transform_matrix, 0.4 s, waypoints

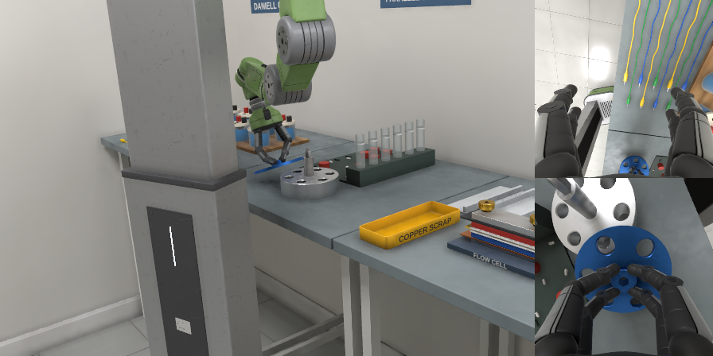R 300 45 65, -8 -33 -94, -72 67 -17, 9, tips 19 -12 146, 18 12 145, -18 13 146, -18 -14 145. L 339 528 202, 0 0 -100, 98 -21 0, 126, tips 18 74 147, 18 -74 147, -18 -74 147, -18 74 147. Base. Camera -1033 -928 508, 76 58 -29, 58 -81 -8
right matrix: -0.684 -0.725 -0.083 0.300 -0.666 0.667 -0.332 0.045 0.296 -0.172 -0.939 0.065; gripper: 0.009; thumb: 0.019 -0.012 0.146; index: 0.018 0.012 0.145; middle: -0.018 0.013 0.146; ring: -0.018 -0.014 0.145
left matrix: 0.212 0.977 -0.002 0.339 0.977 -0.212 -0.003 0.528 -0.004 -0.002 -1.000 0.202; gripper: 0.126; thumb: 0.018 0.074 0.147; index: 0.018 -0.074 0.147; middle: -0.018 -0.074 0.147; ring: -0.018 0.074 0.147
base: 0.000 0.000 0.000

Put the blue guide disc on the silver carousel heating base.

right matrix: -0.688 -0.722 -0.069 0.299 -0.676 0.673 -0.301 0.040 0.264 -0.160 -0.951 0.103; gripper: 0.000; thumb: 0.018 0.002 0.139; index: 0.018 -0.007 0.136; middle: -0.018 -0.009 0.136; ring: -0.018 0.006 0.136
left matrix: 0.212 0.977 -0.001 0.339 0.977 -0.212 -0.003 0.528 -0.003 0.000 -1.000 0.202
